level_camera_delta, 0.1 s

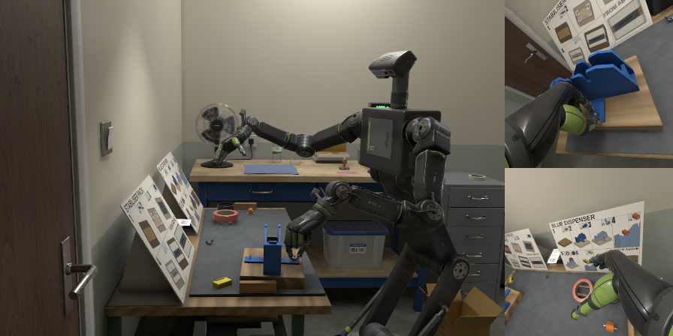R -88 291 1983, 13 59 -79, -98 22 0, 96, tips 15 -12 123, 21 106 124, 4 106 125, -13 107 122, -28 104 102. L 138 481 1327, -11 99 -4, 93 12 36, 7, tips 21 -31 125, 15 -63 126, 6 -44 70, -10 -40 62, -22 -39 56. Base. Camera 556, 0 17 99, 100 -2 0

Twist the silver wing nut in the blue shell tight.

R500500500t500500500 L500473500500489500501t491501500i500499499m500500502r500501502l500500501 B500500500
